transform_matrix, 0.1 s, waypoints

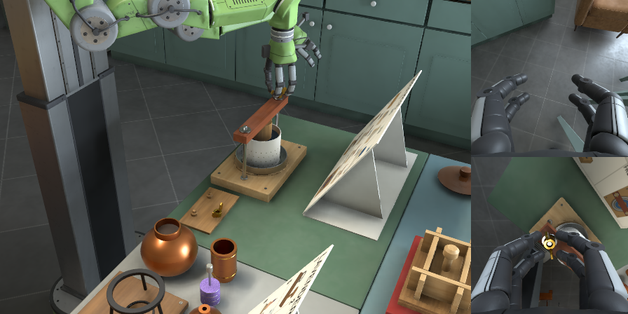R 430 242 1006, 0 1 -100, 72 -69 0, 20, tips 19 -19 146, 18 17 146, -18 19 146, -18 -16 146. L 348 665 928, 32 56 -77, 87 -50 0, 69, tips 19 43 147, 18 -43 146, -18 -42 147, -18 43 146. Base. Camera 950 -974 1676, -39 73 -56, 88 48 1
right matrix: 0.694 0.720 0.001 0.430 0.720 -0.694 0.007 0.242 0.006 -0.004 -1.000 1.006; gripper: 0.020; thumb: 0.019 -0.019 0.146; index: 0.018 0.017 0.146; middle: -0.018 0.019 0.146; ring: -0.018 -0.016 0.146
left matrix: 0.383 0.866 0.321 0.348 0.665 -0.500 0.555 0.665 0.641 0.001 -0.767 0.928; gripper: 0.069; thumb: 0.019 0.043 0.147; index: 0.018 -0.043 0.146; middle: -0.018 -0.042 0.147; ring: -0.018 0.043 0.146
base: 0.000 0.000 0.000

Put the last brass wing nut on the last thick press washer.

right matrix: 0.694 0.720 0.001 0.430 0.720 -0.694 0.007 0.242 0.006 -0.004 -1.000 1.020; index: 0.018 0.019 0.146; middle: -0.018 0.018 0.146; ring: -0.018 -0.017 0.146
left matrix: 0.396 0.862 0.316 0.348 0.663 -0.507 0.551 0.666 0.635 -0.009 -0.772 0.928; gripper: 0.070; middle: -0.018 -0.043 0.147; ring: -0.018 0.042 0.146
